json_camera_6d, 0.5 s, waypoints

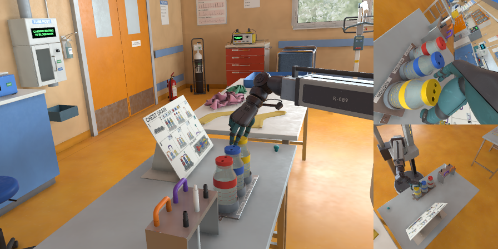R 200 54 1242, -19 86 48, -62 27 -74, 77, tips 15 1 122, 24 92 122, 7 93 123, -8 30 72, -18 31 63. Base. Camera 1374, -6 -95 -30
{"arm": {"position": [0.200, 0.054, 1.242], "rotation": [0.763, 0.433, -0.480, -0.618, 0.275, -0.736], "gripper": 0.077, "thumb": [0.015, 0.001, 0.122], "index": [0.024, 0.092, 0.122], "middle": [0.007, 0.093, 0.123], "ring": [-0.008, 0.030, 0.072], "little": [-0.018, 0.031, 0.063]}, "base": [0.000, 0.000, 0.000]}

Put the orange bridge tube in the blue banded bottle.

{"arm": {"position": [0.199, 0.038, 1.236], "rotation": [0.763, 0.433, -0.480, -0.618, 0.275, -0.736], "gripper": 0.077, "thumb": [0.015, 0.002, 0.122], "index": [0.024, 0.093, 0.122], "middle": [0.007, 0.093, 0.123], "ring": [-0.008, 0.032, 0.077], "little": [-0.018, 0.032, 0.069]}, "base": [0.000, 0.000, 0.000]}
